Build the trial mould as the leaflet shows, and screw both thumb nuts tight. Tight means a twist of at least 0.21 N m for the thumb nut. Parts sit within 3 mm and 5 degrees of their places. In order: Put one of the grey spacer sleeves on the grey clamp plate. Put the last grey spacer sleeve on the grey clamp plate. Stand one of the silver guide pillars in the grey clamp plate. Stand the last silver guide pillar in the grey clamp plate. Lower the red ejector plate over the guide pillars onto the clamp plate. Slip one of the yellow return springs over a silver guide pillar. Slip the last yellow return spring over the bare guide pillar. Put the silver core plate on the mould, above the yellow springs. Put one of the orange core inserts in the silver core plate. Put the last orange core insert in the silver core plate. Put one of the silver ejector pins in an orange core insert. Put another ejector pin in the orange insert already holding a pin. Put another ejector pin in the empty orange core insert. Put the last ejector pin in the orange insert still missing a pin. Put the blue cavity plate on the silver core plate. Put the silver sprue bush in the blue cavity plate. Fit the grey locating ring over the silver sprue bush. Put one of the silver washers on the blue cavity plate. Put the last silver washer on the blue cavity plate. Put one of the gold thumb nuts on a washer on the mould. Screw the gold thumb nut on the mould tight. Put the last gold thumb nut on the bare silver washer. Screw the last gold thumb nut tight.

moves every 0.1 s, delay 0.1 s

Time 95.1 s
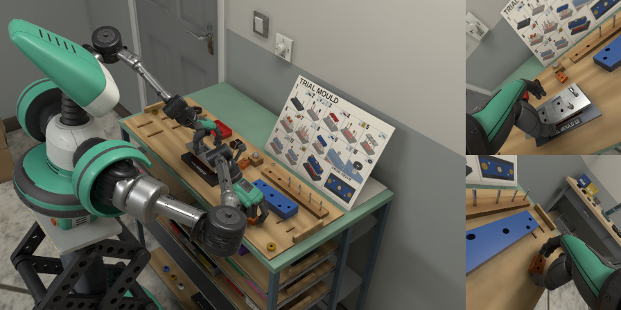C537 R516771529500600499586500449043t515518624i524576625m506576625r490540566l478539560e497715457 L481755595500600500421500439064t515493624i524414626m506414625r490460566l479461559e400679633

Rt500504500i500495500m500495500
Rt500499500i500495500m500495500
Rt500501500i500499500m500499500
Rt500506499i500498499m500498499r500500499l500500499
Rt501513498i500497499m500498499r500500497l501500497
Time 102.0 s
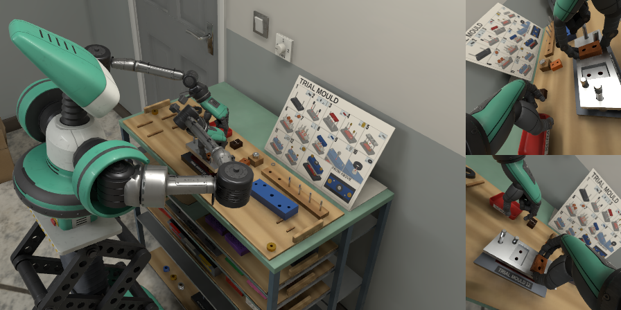C537 R484758589498600501580501561038t515519625i524572626m507571625r490542556l478542551e503712495 L488764630500600500407500538025t515481624i515426625m506456574r490460566l479461560e385700644

R500497500t500499500i500503500m500503500
R500493500500499500500t500498500i500504500m500503500
R500488500t500496500i500504500m500504500
R500486500t500497500r500499502l500499501
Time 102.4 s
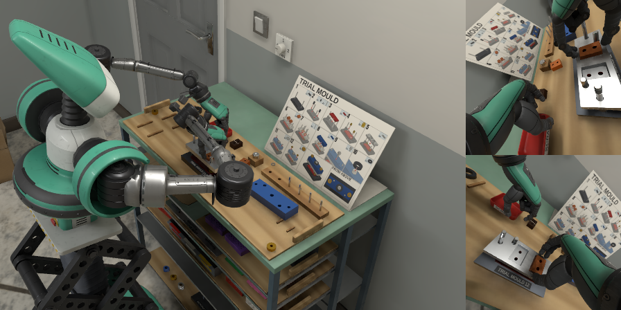C537 R484756589498600501579501562043t515517625i524575625m507575625r490542556l478542551e503712496 L488765630500600500407500538025t515481624i515426625m506456574r490460566l479461560e385700644

R500490500t500499500r500499504l501497503
Rl501498506
Rr500499506l500500504
Rt500501500l500500503
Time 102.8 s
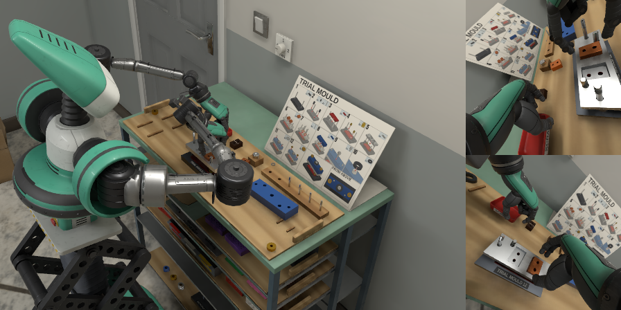C537 R484753589498600501579501562047t515515625i524577625m507577625r490541560l479539556e503710496 L488764630500600500407500538025t515481624i515426625m506456574r490460566l479461560e385700644

Rr500500501l500500502
Rt499497500i499505501m499496498
Rt500489501i497514502m498480488r500500499
Rt499479500i495523500m499472472r500500501
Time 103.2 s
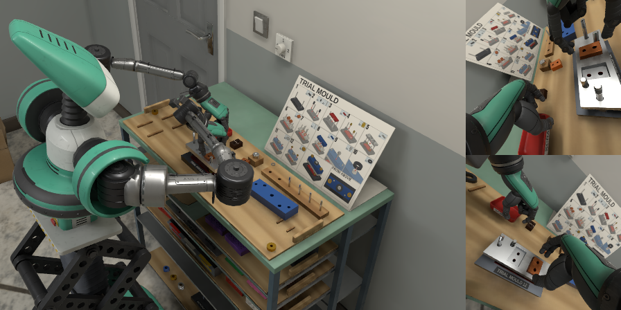C537 R484753589498600501579501562048t515515625i523580626m506575624r490541562l478539558e503710496 L488764630500600500407500538025t515481624i515426625m506456574r490460566l479461560e385700644

Rt500477499i494521498m500473458r500500502l501500501
Rt500482497i494514496m502486463r500500502
Rm501495481r500500502
Rm500498493r500500502l500500501
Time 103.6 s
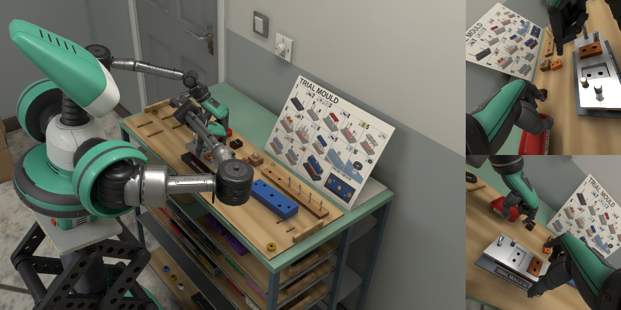C537 R484753589498600501579501562068t515490624i516602625m506544579r490540564l479539559e503710496 L488764630500600500407500538025t515481624i515426625m506456574r490460566l479461560e385700644

Rm500500497
R500499500t500504501i500499500
R504493498t500512501i500494500
R510485496t500517501i500490500e502490492
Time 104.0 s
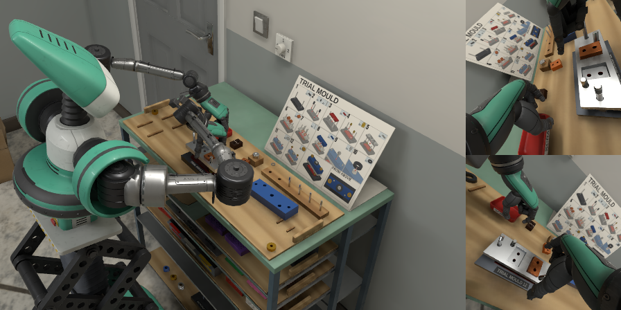C537 R484753589498600501579502562067t515490623i515599626m506544575r490540566l478539560e503710496 L488764630500600500407500538025t515481624i515426625m506456574r490460566l479461560e385700644

R521478492500499500500t500514500
R533476488t500513500i500491499
R543484484500498499500t500513500i500489500 L505500494500502500500
R548498482500498499500t500513500i500488500 L511500486500504500500
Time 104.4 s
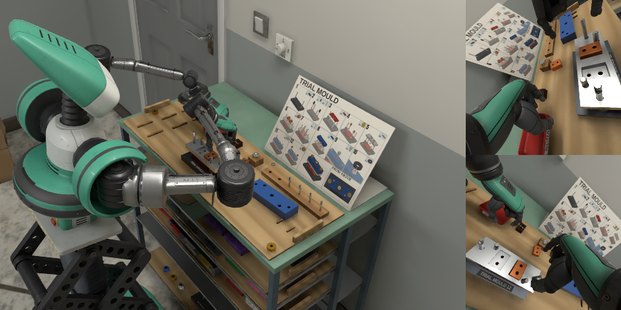C537 R494745585498600500578501563043t515508624i515587625m506544575r490540566l478539560e504707490 L488764630500600500407500538025t515481624i515426625m506456574r490460566l479461560e385700644

R550509482501498499500t500511500i500488500 L519501475500506500500e522500492
R550513482501498499500t500509500i500488500 L526501466500509500500e531501488
R549514482t500508500i500488500 L531501460500510500500e535504484
R549516482500499499500t500508500i500490500 L531502458500511500500e538507481
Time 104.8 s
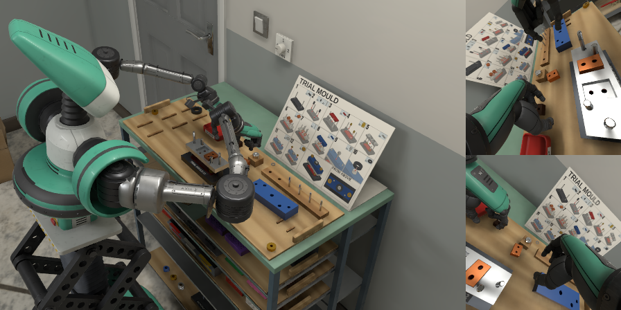C537 R514748578499600501576500565022t515522624i515572625m506544575r490540566l478539560e503707477 L496765619500600500412500547025t515481624i515426625m506456574r490460566l479461560e393701641

R549514482501498499500t500507500i500495500 L531500459500510499500e538505478
R549515482500498499500t500502500i500497500 L530502461500510499500
R548513482 L524503468500508499500
R546514483501499499500t500502499i500494499m500500499r500500499l500500499 L517506477500506499500
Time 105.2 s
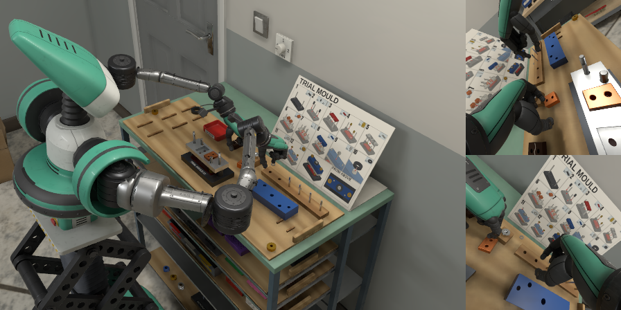C537 R534754571500600500574500567011t515528624i515565626m506544575r490540566l478539560e502709469 L509766602500600500420500559025t515481624i515426625m506456574r490460566l479461560e408703632

R538511486501499499500t500502500i500499500r500499500l501500500 L509505488500503499500
R528507490t500503500i500496499r500500499e499499496
R515504495500499499500t500498500i500502500r500500501
Rt500500501m500500501 L499499500500500500500
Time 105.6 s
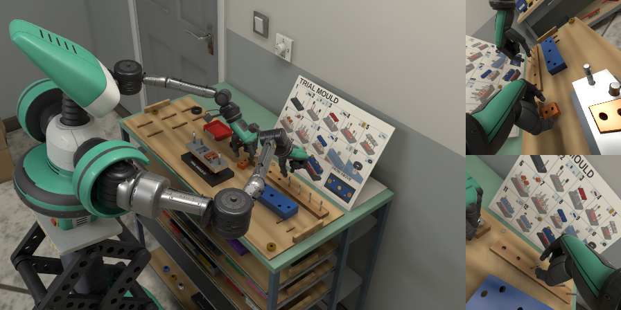C537 R549759565500600501573499568008t515530624i516562625m506544574r490540565l479539560e501711467 L512767598500600500422500562025t515481624i515426625m506456574r490460566l479461560e414706627

R500500500500500499500
Rt500501500
L500500500
hold
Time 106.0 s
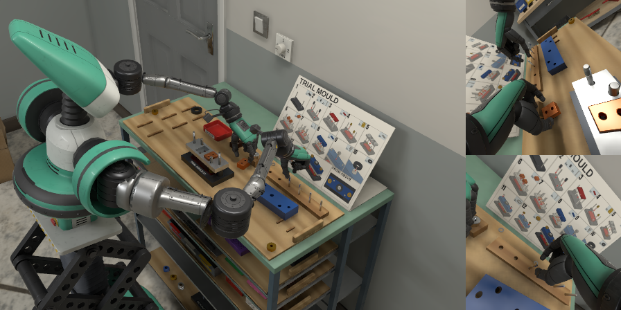C537 R549759565501600501573498568009t515530624i516563625m506544575r490540566l479539560e501710467 L512767598500600500422500562025t515481624i515426625m506456574r490460566l479461560e414706627

hold
L500505500t500499500
L501510500t500495500i500503500
L501512500
L501509500i500503500
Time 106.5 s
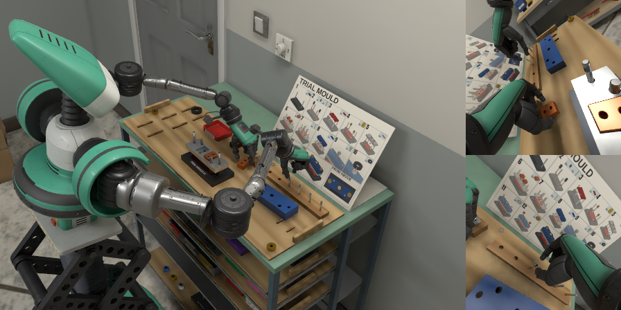C537 R549759565501600501573498568009t515530624i516563625m506544575r490540566l479539560e501710467 L512770598500600500422500563022t515478624i516427625m506457574r490460566l479461560e414707627

L500505501t500496500i500503500
hold
L499500500t499502500i499503500
Li499503500
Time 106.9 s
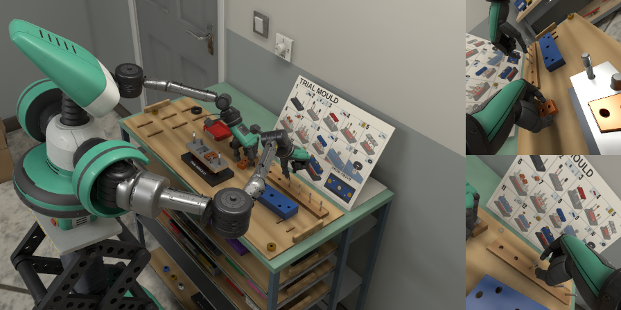C537 R549759565501600501573498568009t515530624i516563625m506544575r490540566l479539560e501710467 L513772598500600500422500562017t515475624i516430625m506457574r490460566l479461560e414709626

Lt500503500i500503500
Lt500501500i500504500
Li500504500
Lt500497500i500502500l500500499
Lt501492499i501505499m500500498r500500498l500500498
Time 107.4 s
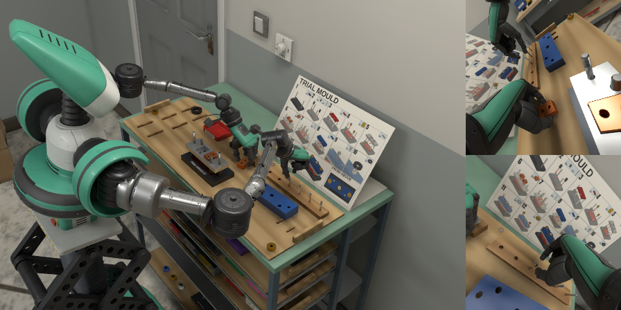C537 R549759565501600501573498568009t515530624i516563625m506544575r490540566l479539560e501710467 L513772598500600500422500562018t515478624i515433625m506457574r490460566l479461560e414709626

Lt501491498i501506498m500500497r500500497l501500497
Lt501490498i501508498m500500497r500500497
Lm500500497r500500497l501499497
Lm500500497r500500497
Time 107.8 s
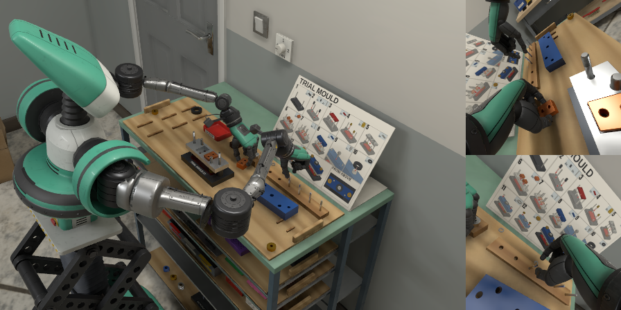C537 R549759565501600501573498568009t515530624i516563625m506544575r490540566l479539560e501710467 L513772598500600500422500562015t515475624i516434625m506457571r490460563l479461557e414709626

Lm500500497r500500497l500500498
Lm500500497r500500497l500500498
L500499500
L500493500m500500497r500499497l500499498
L500484500e500488501
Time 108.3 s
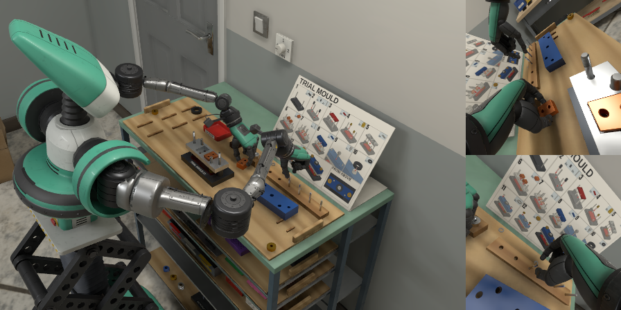C537 R549759565501600501573498568009t515530624i516563625m506544575r490540566l479539560e501710467 L513772598500600500422500562015t515475624i515434625m506456567r490460560l479460554e414709626

L495470500500501500500t500492498m500500497l500499498
L488459500500502500500
L474458501500505500500t500492499m500499498r499499499
L461465502500507500500
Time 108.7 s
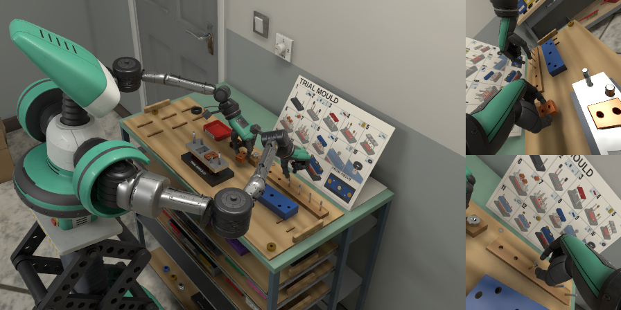C537 R549759565501600501573498568009t515530624i516563625m506544575r490540566l479539560e501710467 L511762598500600500423500564014t515475624i515434625m506456564r490459557l478459552e412703629

L451472503500509501500e463483524
L449476503500510501500r500499499l500499499
L448481502500511501500
L448487502500510501500
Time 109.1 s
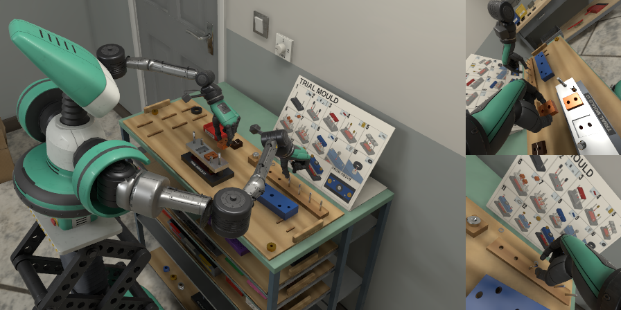C537 R549759565501600501573498568009t515530624i516563625m506544575r490540566l479539560e501710467 L493750599500600500430500572015t515475625i515434625m506455563r490458557l478458551e398696638

L460501502499508501500
L478514501
L492518500499502501500
L498511500e500501500
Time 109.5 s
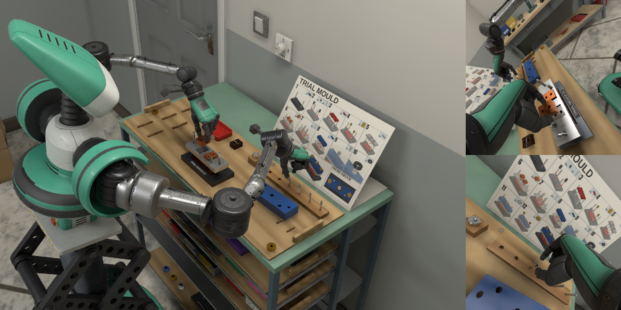C537 R549759565501600501573498568009t515530624i516563625m506544575r490540566l479539560e501710467 L477749600501600500438501579015t515475625i515434625m506455563r490458556l478458551e385698644

L500504499
L500500499
hold
hold
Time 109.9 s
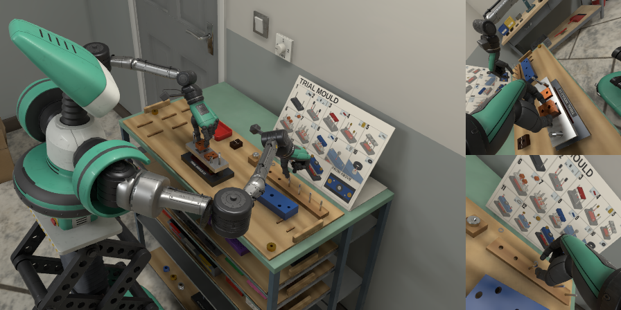C537 R549759565501600501573498568009t515530624i516563625m506544575r490540566l479539560e501710467 L477753600500600500439500579015t515475625i515434625m506455563r490458556l478458551e385698644

hold
hold
hold
L499500500502500500500
L500502500505500501500
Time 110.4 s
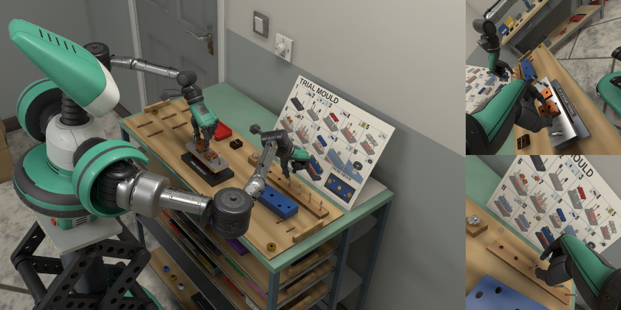C537 R549759565501600501573498568009t515530624i516563625m506544575r490540566l479539560e501710467 L477753600500600500439500579015t515475625i515434625m506455563r490458556l478458551e385698644

L500504499508500502500
L501505499508499502500
L500505499
L500503499
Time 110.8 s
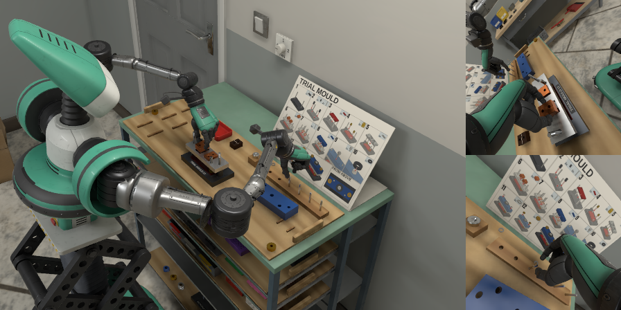C537 R549759565501600501573498568009t515530624i516563625m506544575r490540566l479539560e501710467 L477755600497600509439491578015t515475625i515434625m506455563r490458556l478458551e387696643

L499501498
L499500498
L499500497
hold
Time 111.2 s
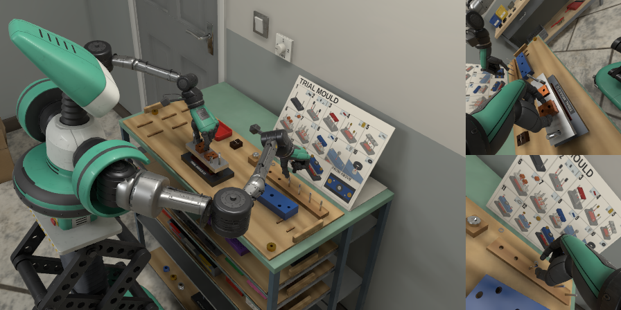C537 R549759565501600501573498568009t515530624i516563625m506544575r490540566l479539560e501710467 L477756599498600509438491578015t515475625i515434625m506455563r490458556l478458551e387696643

L500501500497500500500
L500501502495500500500
L500502503493500500500t502492498r500499500
L500502503494500500500
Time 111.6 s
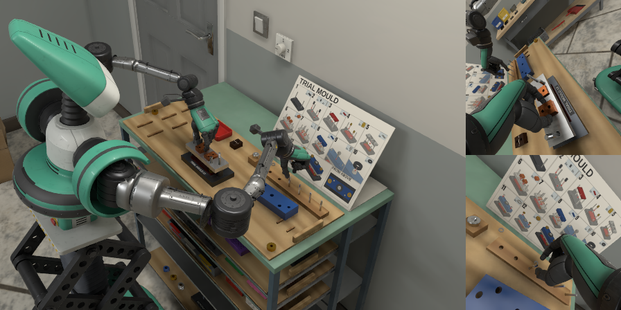C537 R549759565501600501573498568009t515530624i516563625m506544575r490540566l479539560e501710467 L477756599497600505438495579015t515475625i515434625m506455563r490458556l478458551e387697643

L500503502
L500502500
hold
L499500500
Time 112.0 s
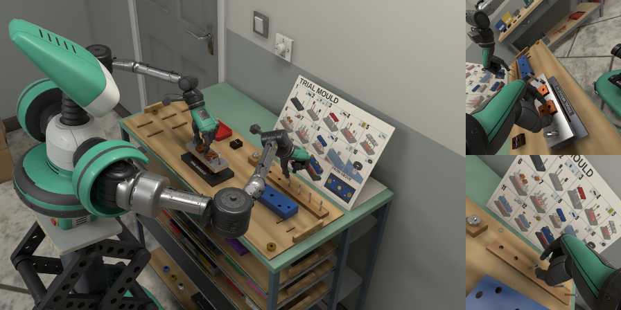C537 R549759565501600501573498568009t515530624i516563625m506544575r490540566l479539560e501710467 L477758600497600501438498579015t516475624i515434625m506455563r490457556l478458551e386700643

hold
hold
R499505500 L500500500500502500500t500495499i500504499
R499510500 Lt500499500i500501500
R499513500 Lt500501500i500499500
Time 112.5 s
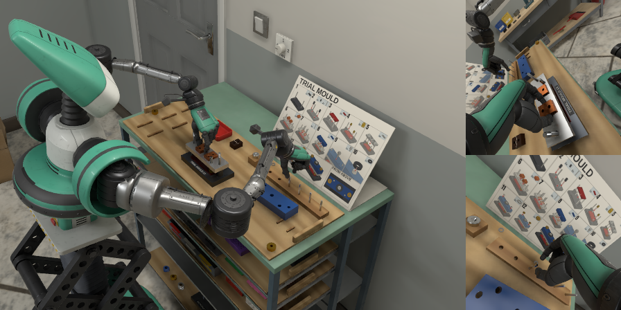C537 R549759565501600501573498568009t515530624i516563625m506544575r490540566l479539560e501710467 L477758600498600501439498579015t516475624i515434625m506455563r490457556l478458551e386700643

R500511500 L500499500500499500500t500502500i500498500
R500506500 L500496500t500502500i500497500
R500502500 L499490499501499500500t500502500i500497500
L499479499i500497500m500501502r500501502l500501501
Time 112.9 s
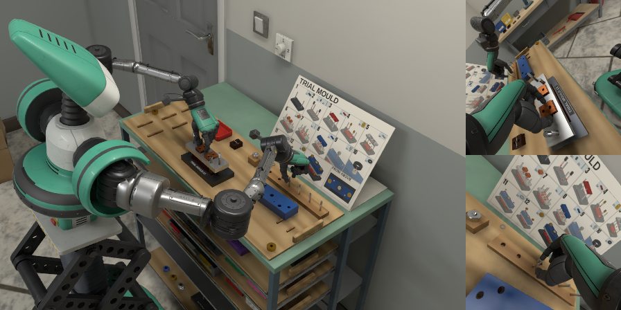C537 R549764565501600501573498568009t515530624i516563625m506544575r490540566l479539560e501712467 L477757600497600500439498579018t515477624i515432625m506455563r490457556l478458551e386700643

L500471500m500501506r500502503l500501503e500486499
L500470500m500502507r500502507l501502505e499485499
L500474500m500501507r500500505l501503504
L500484500m500500506r500501503l501502504
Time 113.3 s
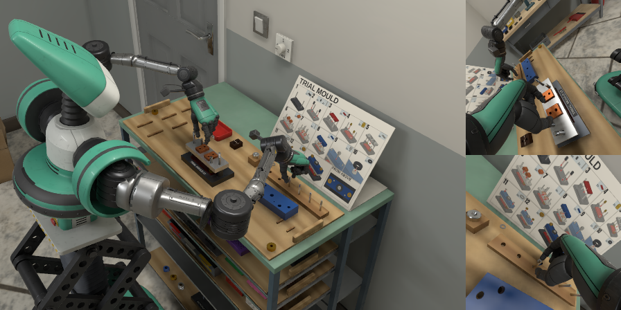C537 R549764565501600501573498568009t515530624i516563625m506544575r490540566l479539560e501712467 L477747600498600501439498579020t515478625i515429625m506457568r490459559l478459554e386695643

Lm500499504r500500502l500501504
Lr500500502
Lr500500502
Lr500500502
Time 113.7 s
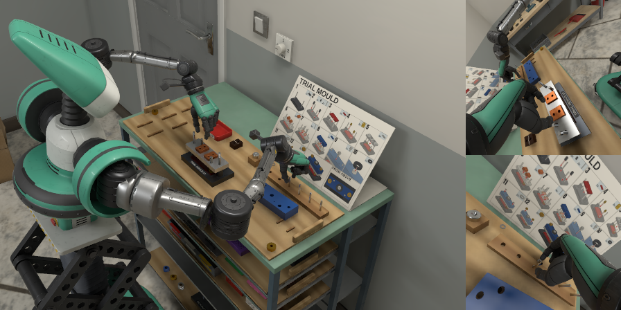C537 R549764565501600501573498568009t515530624i516563625m506544575r490540566l479539560e501712467 L477743600498600501439498579020t515478625i515428625m506457574r490459564l478461559e386694643

hold
Rt500504500i500496500 Lr500501501
hold
Rt500504500
Rt500504500i500496500
